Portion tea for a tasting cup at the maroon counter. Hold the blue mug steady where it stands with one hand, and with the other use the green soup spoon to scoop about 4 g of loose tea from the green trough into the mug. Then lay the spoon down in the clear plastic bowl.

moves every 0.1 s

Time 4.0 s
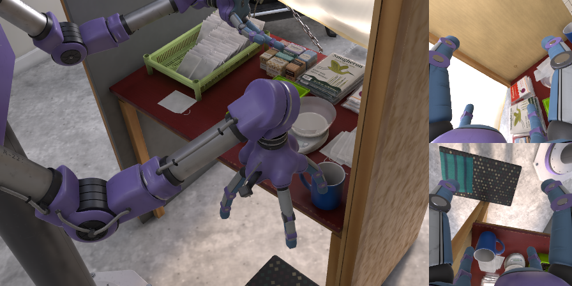C544 R510704417500600500478500597195t500390679i609500679m500609679r391500679 L525665543585507447447512416195t500610679i610500679m500390679r390500679

Rt500501500i499500500m500499500r501500500 Lt500499500i499500500m500501500r501500500
R500500501500499500500t500512500i488500500m500488500r512500500 L499501499501501500500t500488500i488500500m500512500r512500500
R499500501500497499500 L499502498503502499500i488500500m500512500r512500500
R499501502499494498500t500510500i489500500m500489500r511500500 L498505496507505497500t500489500i489500500m500511500r511500500
R498502504498490497500t500506499i490500499m500490499r510500499 L497508494511507496500t500494500i489500500m500511500r511500500
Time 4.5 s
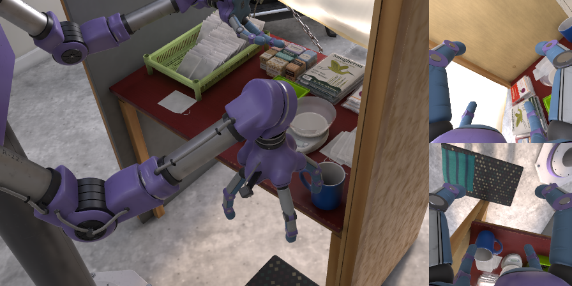C544 R509704418502600499471501596174t500403679i596500679m500596679r404500679 L524667542582509444443520420174t500597679i597500679m500403679r403500679

R498502505498487496500t500505500i489500500m500489500r511500500 L496510492514509496500t500495500i489500500m500511500r511500500
R498503505498485495500t500505500i489500500m500489500r511500500 L495510491514510495500t500495500i489500500m500511500r511500500
R499503505498483495500t500507500i495500500m500495500r505500500 L495510491514511495500t500494500i489500500m500511500r511500500
R500502505497483495500t500508500i496500500m500496500r504500500 L496512492515511495500t500493500i489500500m500511500r511500500
R501503504497484495500t500500501i495500500m500495500r505500500 L496510492515511494500t500492500i489500500m500511500r511500500
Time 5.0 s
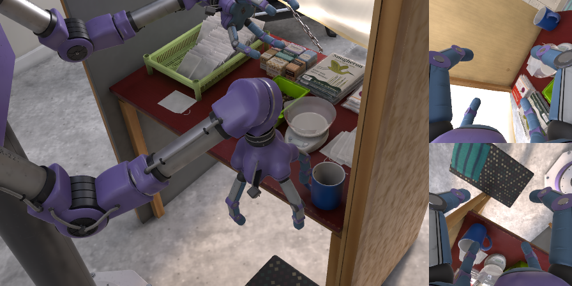C544 R509706420512599497445509583152t500413679i585500679m500585679r415500679 L521673537572518433433545440147t500587679i580500679m500420679r420500679

R501503504498484495500t500510501i478500499m500478499r522500499 L495511492515511495500t500491500i489500500m500511500r511500500
R502503504498483495500t500503500i500500499m500500499r500500499 L495511492514511495500t500491500i488500500m500512500r512500500
R503502504497483495500t500511499i491500500m500491500r509500500 L496511492514511494500t500491500i488500500m500512500r512500500
R504502504497484495500t500498499i511500500m500511500r489500500 L496511493514512494500t500491500i488500500m500512500r512500500
R504503504498484495500 L496510493514512495500t500491500i488500500m500512500r512500500
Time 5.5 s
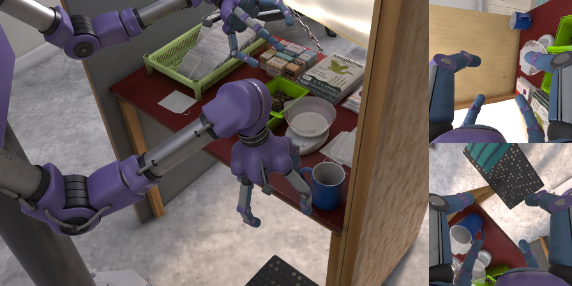C544 R511707422521598498424518562139t500419679i577500679m500577679r423500679 L519679532560530426430564469116t500573679i563500679m500437679r437500679

R504503503498483495500 L496511493514511495500t500489500i488500500m500512500r512500500
R505502503498483495500i504500500m500504500r496500500 L496511493514511494500t500488500i488500500m500512500r512500500
R507502503498484495500 L495511493514512494500t500488500i487500500m500513500r513500500
R508503502498484495500 L496511493514512495500t500488500i487500500m500513500r513500500
R508504502498483495500 L496511493514512495500t500487500i487500500m500513500r513500500
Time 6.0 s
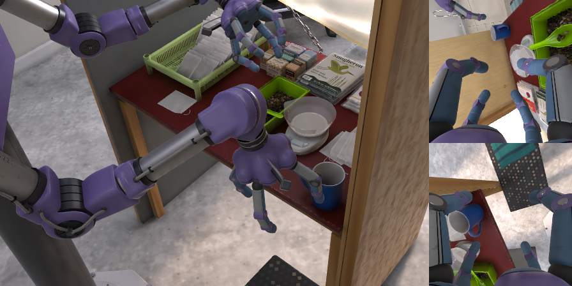C544 R515708424530595502410527535148t500416679i584500679m500584679r416500679 L516685528548544424434575502080t500555679i544500679m500456679r456500679

R508503502498483495500 L496511494513512495500t500487500i487500500m500513500r513500500
R509503502498484494500 L496510494513513494500t500487500i494500500m500506500r506500500
R511502501498484494500 L496511494514513494500t500487499i494500499m500506499r506500499
R512503501498483495500 L496511494513513495500t500493499i497500499m500503499r503500499
R512502501497483495500 L496511495513512495500t500493497i485500495m500515495r515500495
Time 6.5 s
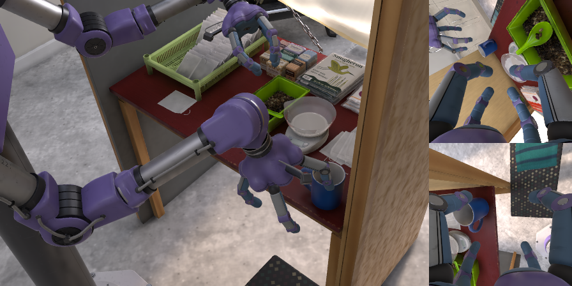C544 R520710425537593508407536505148t500416679i584500679m500584679r416500679 L513691525535558427446576535052t500538678i534500679m500466679r466500679

R513502501498484495500 L496511495513512495500t500496500i498500500m500502500r502500500
R513502501498484495500 L496511495513513495500i501500501m500499501r499500501
R515503499498483495500 L497510494513513495500
R515503500498483494500 L496511495513513495500t500496499i494500498m500505498r505500498
R515503500498485495500 L496511495513513495500t500499500i501500500m500499500r499500500
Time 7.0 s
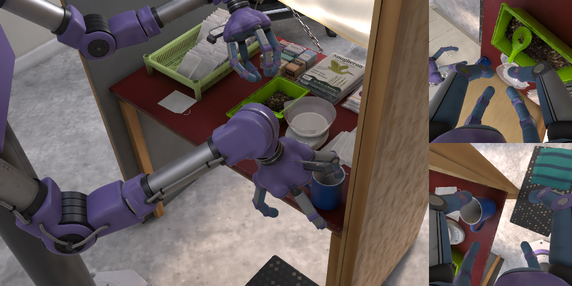C544 R528711426541590516414544475148t500416679i584500679m500584679r416500679 L511698523525572436464569563042t500532678i529500678m500471678r471500678

R514502499498486495500 L496511495513514495500
R512501499499489496500 L496511496513514495500t500501501
R507501499500493498500 L496511495512514496500
R504501500500496499500 L496511496512513496500
L496511495512513496500
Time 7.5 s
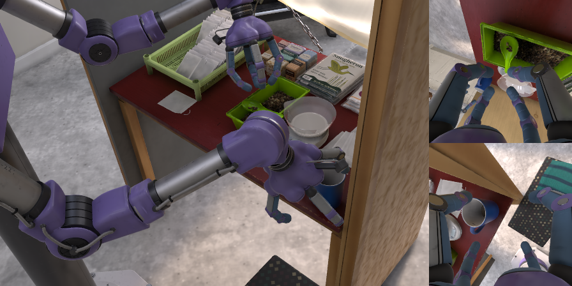C544 R533712426542588521421547462148t500416679i584500679m500584679r416500679 L508704521517584448488554583046t500533679i532500678m500468678r468500678

L496509496510510497500
L498506497507507498500
L499503499504504499500
L499501500
hold
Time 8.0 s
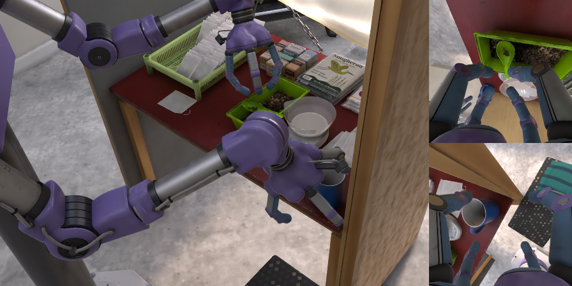C544 R533712426543588521421548462148t500416679i584500679m500584679r416500679 L507707520514588455498546589046t500533679i532500678m500468678r468500678

hold
hold
R501504501 L502504499499499498500
R503509502 L503510499498499496500
R505515502 L505517498497499492500
R507520503 L508521497496498489500
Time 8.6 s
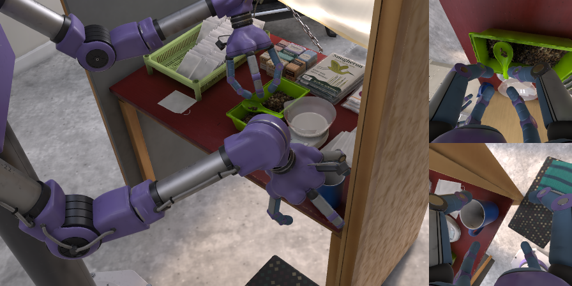C544 R534715427543588521421548462148t500416679i584500679m500584679r416500679 L509710520520586453500548588046t500533679i532500678m500468678r468500678

R508522504 L507521497497498491500
R508520504 L505517498499498494500
R507517503 L503513498
R506515503 L502511497
R505512503 L502508497499500499500
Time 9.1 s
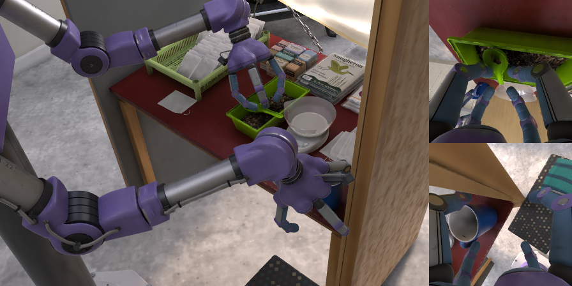C544 R538725429542588521421547462148t500416679i584500679m500584679r416500679 L512719518528582451502550586046t500533679i532500678m500468678r468500678

R503508502t500509500i494500500m500494500r506500500 L501505498
R501504502t500515500i488500500m500488500r512500500
R501503503t500513500i488500500 L500501500
R501501503i488500500m500488500r512500500
R501501503i495500500m500495500r505500500
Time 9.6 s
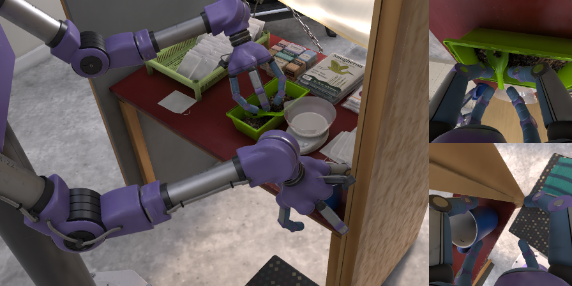C544 R539728430543588521421548462122t500430679i572500679m500572679r428500679 L512720518529582450503551586046t500533679i532500678m500468678r468500678

R501501503t500503500i495500500m500495500r505500500
R501501504t500504500i496500500m500495500r505500500
Rt500505500i496500500
Rt500502500i497500500
Rt500506499i492500499m500493499r509499499
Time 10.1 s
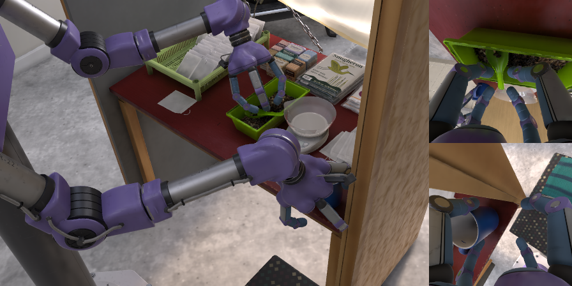C544 R539728431543588521421548462113t500432679i566500679m500565679r433501679 L512720518529582450503551586046t500533679i532500678m500468678r468500678

Rt500510499i487500498m500488498r514499498
Rt500510499i488500498m500488498r514499498
Rt500507499i494500499m500494499r511498498
Rt500502499i501500500m500501500r507497499
Rt500504500i500500501m500500501r506497500 L501503497499500501500
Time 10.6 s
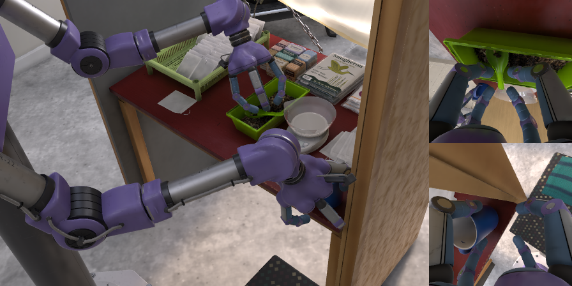C544 R539728431542588522421548462095t500439678i554500677m500554677r441503678 L512720518529582450503551586046t500533679i532500678m500468678r468500678

Rt500499500i507500501m500506501r499497500 L503507493497501503500
Rm500506501r497498501 L504509492496502503500
Ri507500501m500507501 L503508495
Rt500499500r497499500 L501506498
Rr498499500
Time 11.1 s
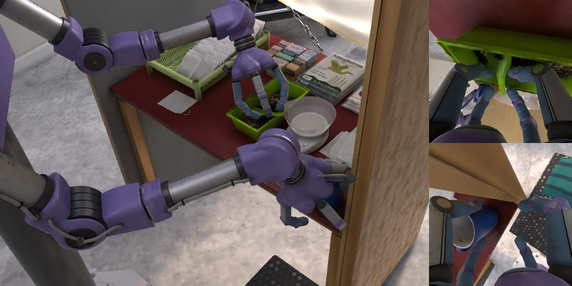C544 R539728431543588521421548462104t500438678i561500679m500561679r439501679 L513724515526580446503555584046t500533679i532500678m500468678r468500678

Ri502500500m500502500
Rt500499500 L500501500t500494500i495500500m500505500r504500501
Rr499500500 Lt500488500i489500501m500511501r511500501
Lt500488500i489500500m500511500
Lt500497499i496500499m500504499r503500499
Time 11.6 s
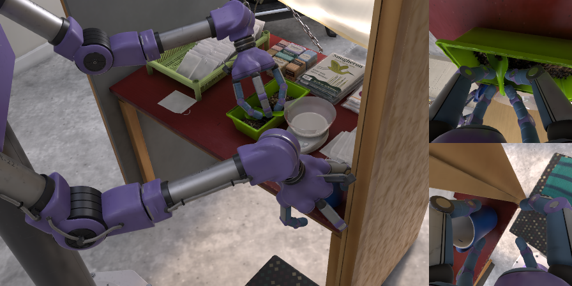C544 R539728431543588521421548462107t500437678i563500679m500563679r437500678 L513724515526581447503555584028t500523679i525500680m500475680r476500680

Lt500494498i491500496m500509496r509500496
Lt500491496i487500494m500512494r513500494
Lt500499500i499500500m500501500r501500500
Lt500500499i498501499m500501500r501500500
Lt500499499i494502497m500502499r502500499
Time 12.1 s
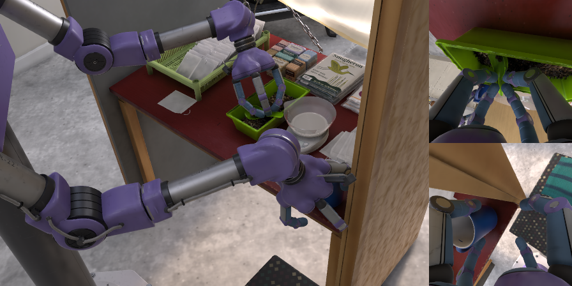C544 R539728431543588521421548462107t500437678i563500679m500563679r437500678 L514724515526581447503555584017t500519677i519499677m500483676r483500676

Lt500496498i492501496m500506497r506500497
L500500500501500501500t500495498i492501496m500506497r506500497
L500501500502500502500
L501502499503500504500
L501503499505500507500i492502496m499503499
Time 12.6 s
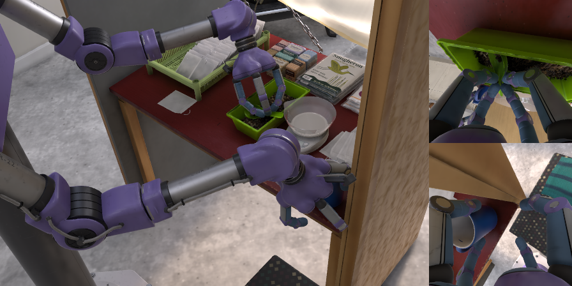C544 R539728431543588521421548462107t500437678i563500679m500563679r437500678 L514724515523582448501553585010t500517676i517498676m501487674r487500675

L502505499508500510500
L502505499509500511500t500499500i496502499m498500501r500500501
L502504498509500511500i497503498m497500500r498500501
L502502498509500511500i497503498m498502499r498499501
L502501498510500511500t500498499i496504497r501498499
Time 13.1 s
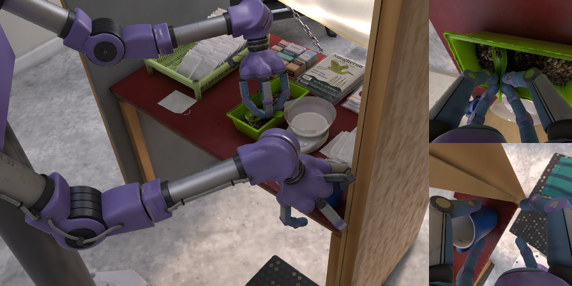C544 R539728431543588521421548462107t500437678i563500679m500563679r437500678 L514726515507591460492540591011t500517677i517497677m502486675r486501675

L502500498510500511500i495504497m498502499r504498498
L501499498509500511500t500497498i494504497
L500500499506500507500t500496498i494502497m497503499r504498498
L500500500t500498499i497501499m497502500r502498499
Lt500499500i499500500m497501500r501498500
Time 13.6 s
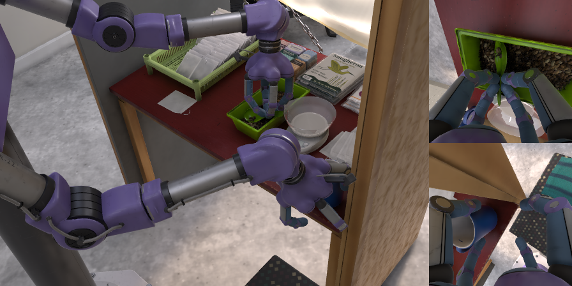C544 R539728431543588521421548462107t500437678i563500679m500563679r437500678 L514725515494595471487528595010t500515676i515499676m502486675r487501674

Li498500499m497503499r503499499
Lt500498499i495501497m497504498r504499498
Lt500494496i489501493m497510494r511499493
Lt500493496i488501493m497511494r512498493
Lt500492496i487501493m497513493r513498492
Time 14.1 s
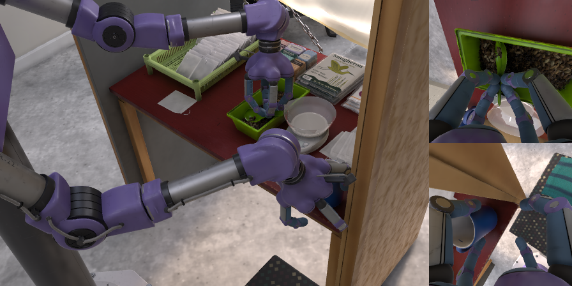C544 R539728431543588521421548462107t500437678i563500679m500563679r437500678 L514725515494596471487528595007t500514675i514499675m502487674r488501674

L500498500i486501493m498513493r514498492
L500494500t500493496i485501491m497514491r515497491
L500489500
L501486500
L501485500
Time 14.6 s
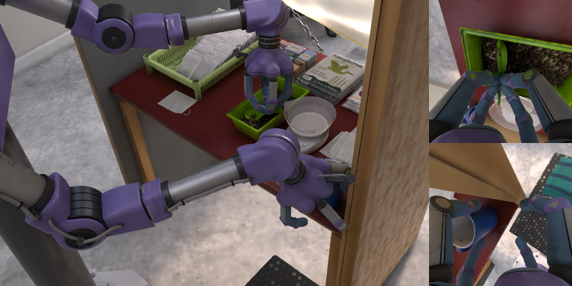C544 R539728431543588521421548462107t500437678i563500679m500563679r437500678 L514722515494596471487528595005t500512675i513499675m502488675r489501674

L500486500
L500489500t500494497
L500494499
hold
Lr515496490
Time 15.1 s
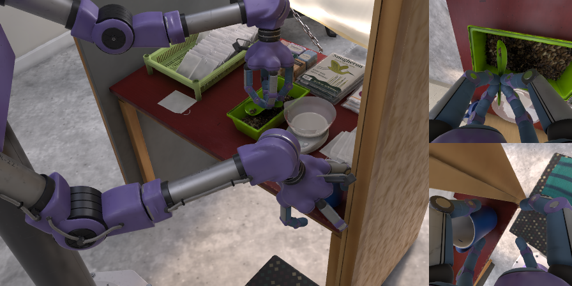C544 R539728431543588521421548462107t500437678i563500679m500563679r437500678 L514717514494596471487528595005t500512675i513499675m502488675r489501674

L500500501
hold
hold
hold
Rt500499500i501500500m500501500r499500500 Lt499495497m497514491r515495490
R501501501500500499500t500494500i506500500m500506500r494500500
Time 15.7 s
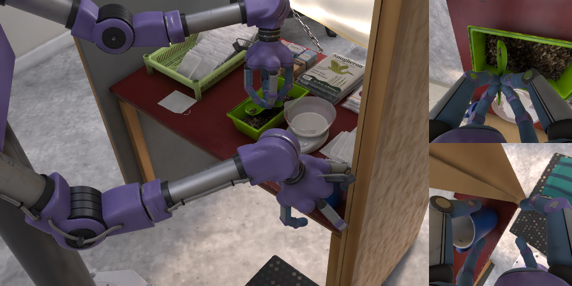C544 R539728431543588521421548462107t500436678i563500679m500563679r437500678 L514717515494596471487528595005t500512675i513499675m502488675r489501674

R501501503500500498500t500487500i513500500m500513500r487500500
R502501504500500498500t500486500i515500500m500515500r485500500
R502501504500500498500t500488500
R502501503500499497500t500492500 Lt499495497r515494489
R502501503500499497500
